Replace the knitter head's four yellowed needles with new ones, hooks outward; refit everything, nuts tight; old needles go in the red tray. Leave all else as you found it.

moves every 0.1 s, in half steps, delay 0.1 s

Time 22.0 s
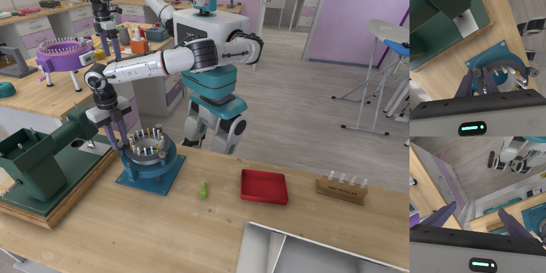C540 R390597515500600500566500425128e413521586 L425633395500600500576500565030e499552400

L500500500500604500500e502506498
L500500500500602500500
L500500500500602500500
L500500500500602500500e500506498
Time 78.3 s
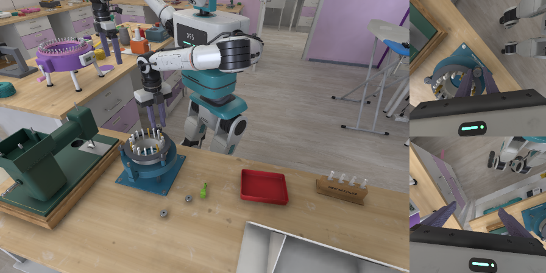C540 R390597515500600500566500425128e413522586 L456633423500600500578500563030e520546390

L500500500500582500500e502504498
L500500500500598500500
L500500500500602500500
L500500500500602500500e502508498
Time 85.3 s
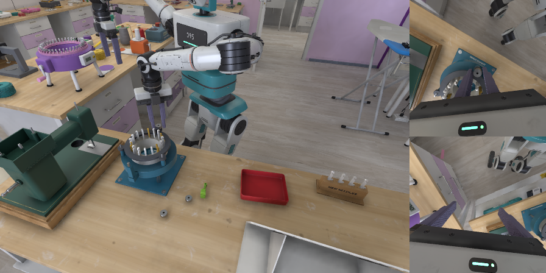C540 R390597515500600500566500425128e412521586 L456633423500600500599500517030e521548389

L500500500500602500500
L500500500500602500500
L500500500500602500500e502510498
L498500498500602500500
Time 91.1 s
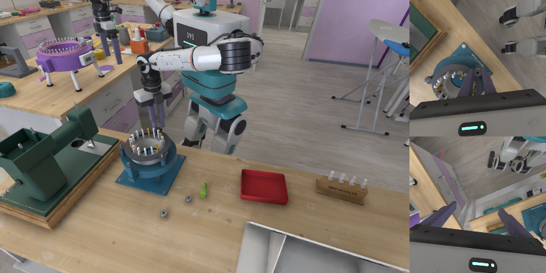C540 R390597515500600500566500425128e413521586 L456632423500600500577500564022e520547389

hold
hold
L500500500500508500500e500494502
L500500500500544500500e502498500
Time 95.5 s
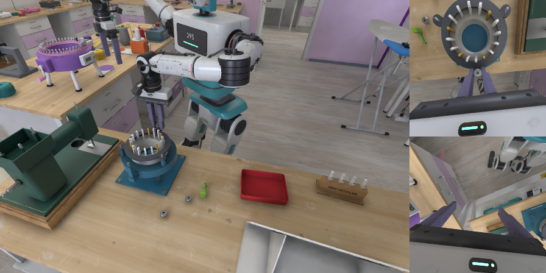C540 R390597515500600500566500425128e413521586 L456633423500600500400500506022e521555388

L500500500500396500500
L500500500500398500500e498490502
L502500500500398500500
L502500500500398500500
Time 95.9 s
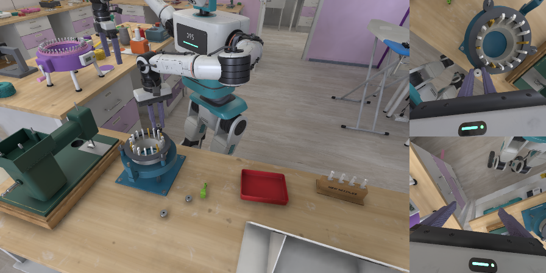C540 R390597515500600500566500425128e413521586 L456632423500600500425500434022e521553388

L502500500500396500500
L502500500500396500500e498490502
L502502500500398500500
L502502502500398500500
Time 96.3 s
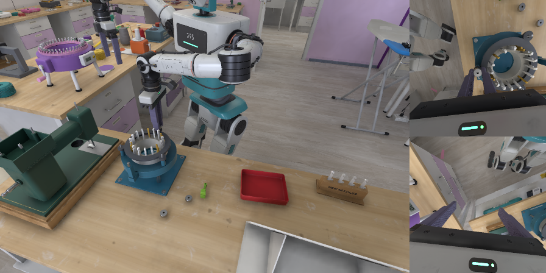C540 R390597515500600500566500425128e413521586 L456632423500600500485500401022e521553388

L502502502500396500500e498490502
L502502502500398500500
L502502502500398500500
L502502502500398500500e500492502
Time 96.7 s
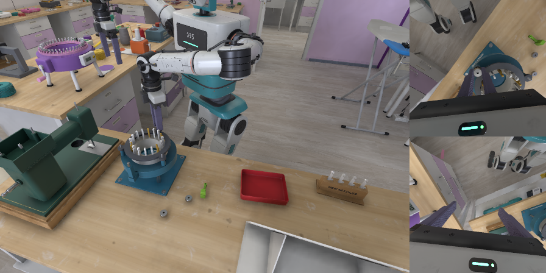C540 R390597515500600500566500425128e412521586 L456632423500600500567500425022e521551388

L502502502500398500500
L502502502500396500500
L500502502500396500500e495486505
L500500502500404500500
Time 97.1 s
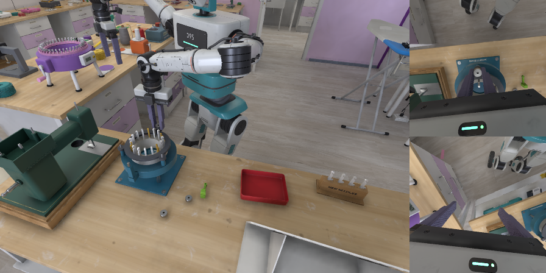C540 R390597515500600500566500425128e413521586 L456632423500600500600500495022e521548389

L500496502500442500500
L500492502502480500500
L500492502
hold
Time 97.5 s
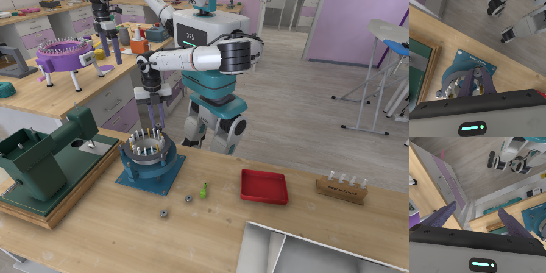C540 R390597515500600500566500425128e413521586 L456632423500600500595500531022e521547389

hold
hold
L500488502
L500476502
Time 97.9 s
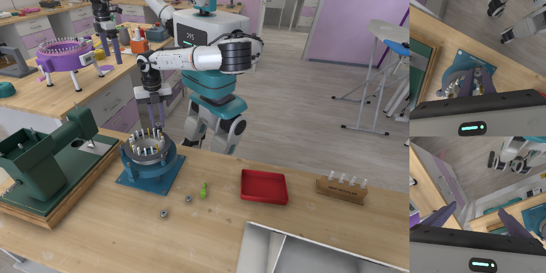C540 R390597515500600500566500425128e413521586 L456630423500600500595500531022e521547389

L500456502500502500500
L505440497498508500500
L532444485500536500500
L560460473500568498500e567490486
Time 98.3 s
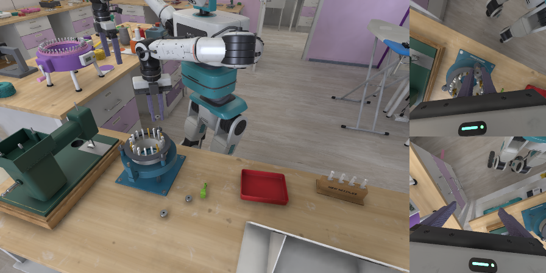C540 R390597515500600500566500425128e413521586 L457621423499600500597501524022e523543390

L575482466500586498500
L579502465500592498500
L580524463500594498500
L581542465500594498500
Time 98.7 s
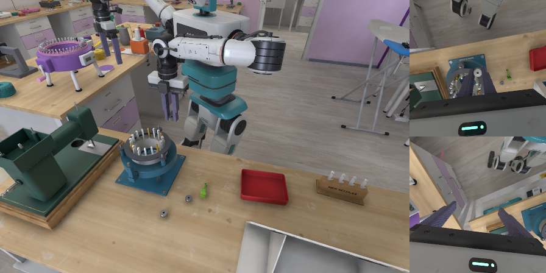C540 R390597515500600500566500425128e412522586 L476619414499600500588501452022e545548385

L577562466500592498500e583542497
L573578469500588498500e582540503
L573584469500588498500e579544508
L575584468500588500500e579544516
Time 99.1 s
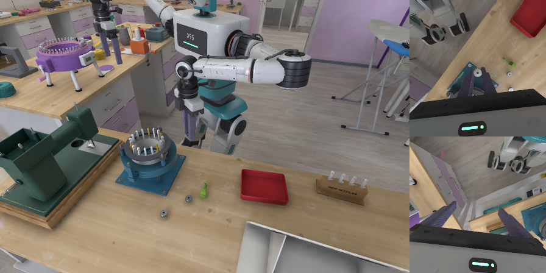C540 R390597515500600500566500425128e413521586 L492635407500600500537500407022e564558386

L567588470500580500500
L556592476498566500500
L534592485498540500500
L513588493498516500500
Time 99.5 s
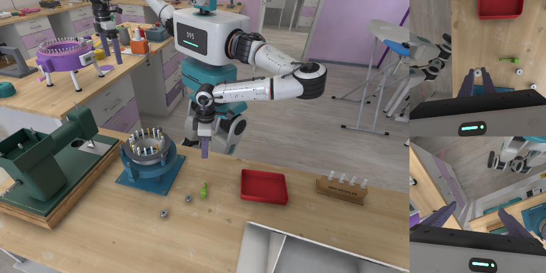C540 R390597515500600500566500425128e412521586 L504656402500600500490500400022e575565389

L502570500
L498550500500502500500
L500534500
L500522500500500500513
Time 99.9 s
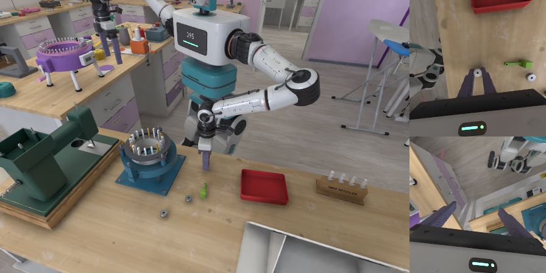C540 R390597515500600500566500425128e412521586 L505667402500600500487500401022e571568388

L500510500
hold
hold
L500502500
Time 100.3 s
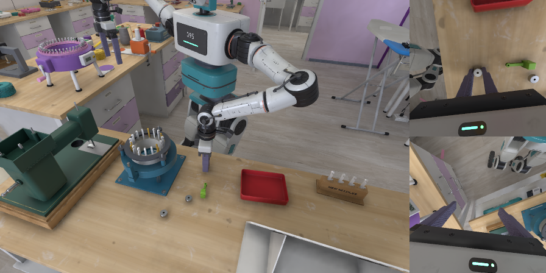C540 R390597515500600500566500425128e412521586 L505669402500600500488500401035e571569387

hold
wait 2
L500488500
L500474500
Re502500500 L500450500e517480505
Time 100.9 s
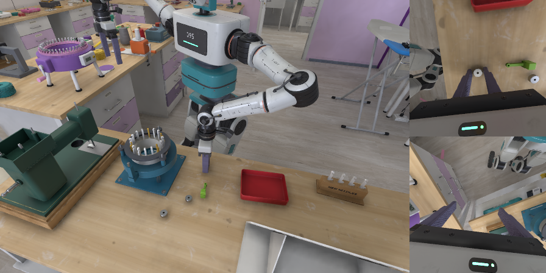C540 R390597515500600500566500425128e412521586 L505668402500600500488500401035e572568388

L500426500
L500402500
L496386499500498500500
L475384497
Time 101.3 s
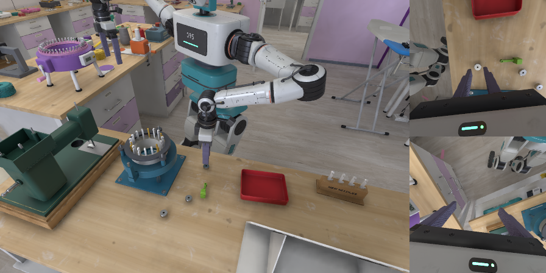C540 R390597515500600500566500425128e413521586 L505649402500600500488500401035e577563390

L448394496502496498500e454460483
L419412492502494498500e417452474
L398430490500492500500e397454476
L388442491500490500500e386460483
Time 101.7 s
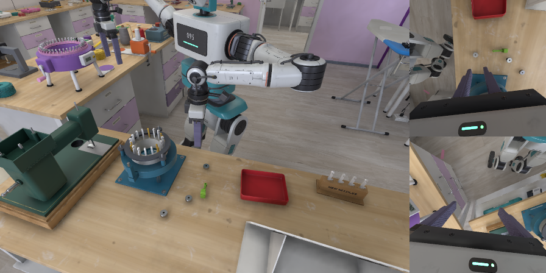C540 R390597515500600500566500425128e413521586 L491628400500600500492500400035e562554386

L385450489500490500500e388462492
L381460490500492500500
L378470491500492502500
L375486489500490502500
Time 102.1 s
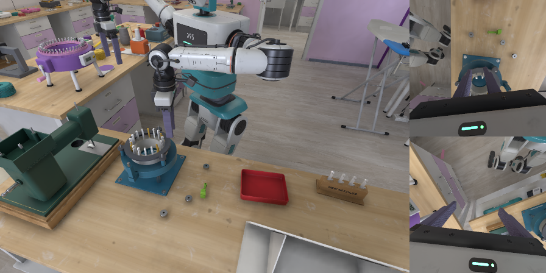C540 R390597515500600500566500425128e413521586 L465617398501600500499500400035e536547386

L375498487498490502500
L375508487498490502500e383500538
L379518488498490502500
L400542488496492503500
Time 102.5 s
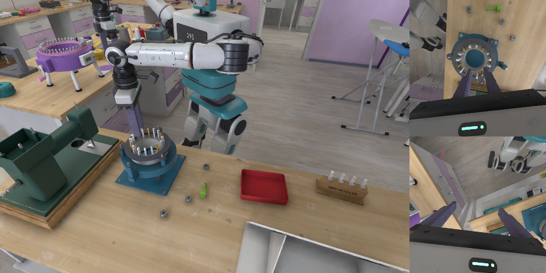C540 R390597515500600500566500425128e413521586 L438617396501600501506501400035e509548394

L427566491496494503500
L460570492
L487564495
L501548496
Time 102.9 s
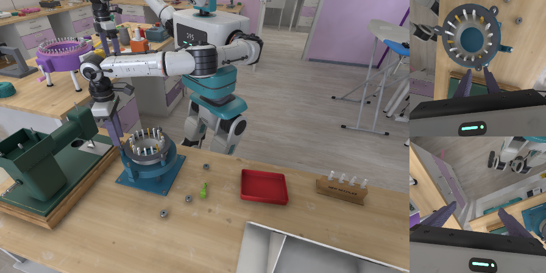C540 R390597515500600500566500425128e413521586 L424628395501600501510501401035e499555399

L502532498500500502465
L502516498
hold
hold
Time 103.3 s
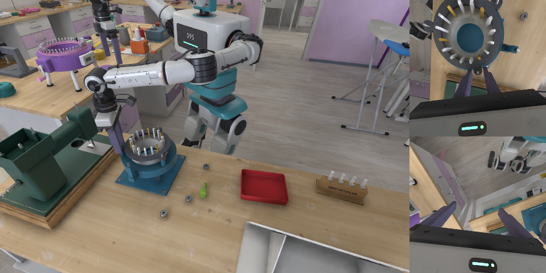C540 R390597515500600500566500425128e413521586 L425636395500600500510500401024e499559398

hold
hold
L500490498
L500476498
L500458500e498476502
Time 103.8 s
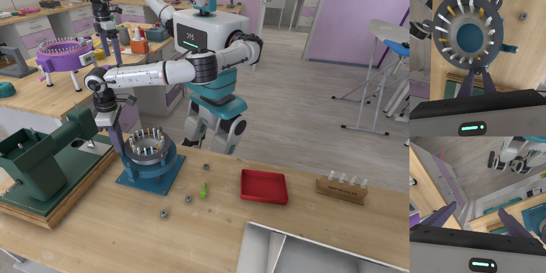C540 R390597515500600500566500425128e413521586 L425634395499600500510500401024e499559398

L502442500e501466504
L513426485500508498500e512462500
L529420463500516498500e525466491
L552438436500526500500e548472476
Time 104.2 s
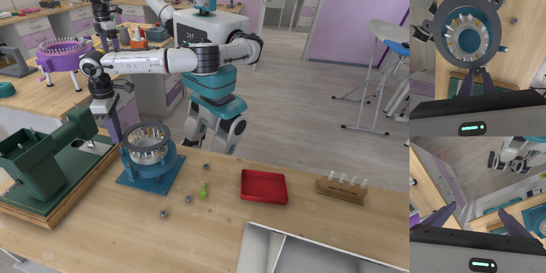C540 R390597515500600500566500425128e413521586 L428618391500600500504500400024e503550397

L572466416500534500500e565484466
L583484409502538498500
L586498413502538498500
L584530421500534498500
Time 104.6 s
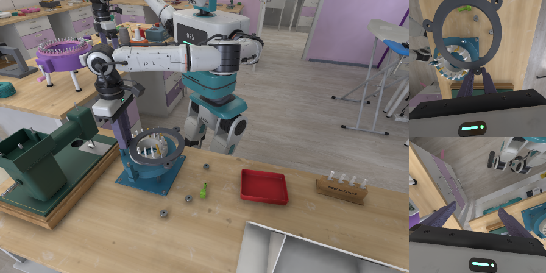C540 R390597515500600500566500425128e413521586 L445614372500600501476501403024e518550390

L582558430498532498500
L577576439500530498500e561532479
L575582446500528500500e560530484
L579582449500528498500
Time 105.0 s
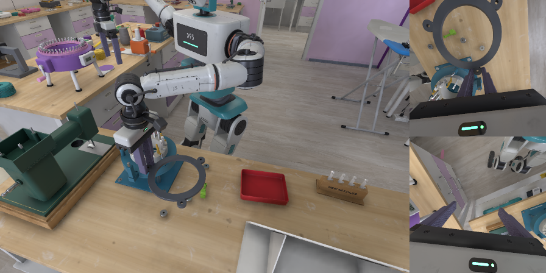C540 R390597515500600500566500425128e413521586 L460627359500600501456500410024e529555386

L582578450500528498500
L577582456500526500500
L566590464498522500500
L540598477498514498500e512536500
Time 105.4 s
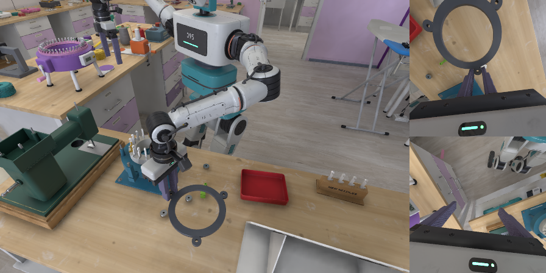C540 R390597515500600500566500425128e413521586 L479648348499600501437500422024e544566383

L516598490e490534502
L502582500e484530503
L500560500
L500538498
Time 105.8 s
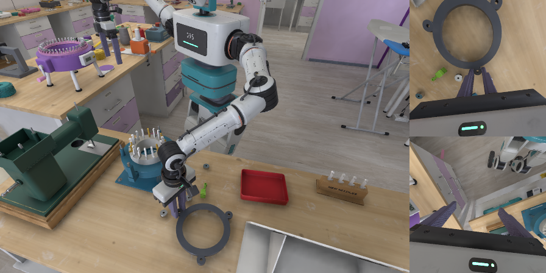C540 R390597515500600500566500425128e413521586 L481667347500600500435500424024e541573383

L500524500500500500511
L500512500
hold
hold
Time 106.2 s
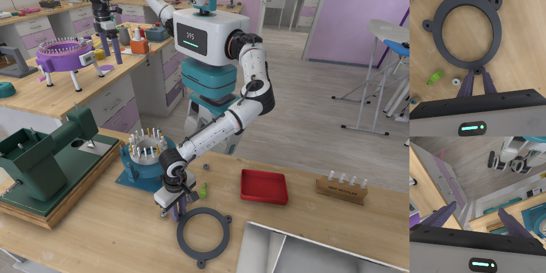C540 R390597515500600500566500425128e413521586 L481670347500600501435500424024e540574384

hold
hold
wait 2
L500490500
L500478500
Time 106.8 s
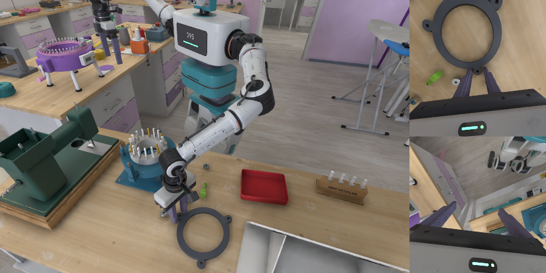C540 R390597515500600500566500425128e413521586 L481670347500600500435500424035e540574384

L500458500
L498438502
L491420516
L485410534500500500475e520456496
